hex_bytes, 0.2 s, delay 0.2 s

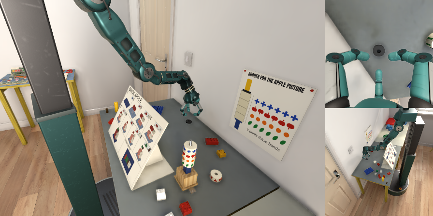R 183 506 880, 0 100 0, -89 0 45, 49, tips 0 -33 137, 28 16 137, -28 16 137. Base. Camera 1304, 1 47 88, 100 -2 0

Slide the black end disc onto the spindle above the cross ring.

7FB808822800800800AA7800800800800800800800800800800800800
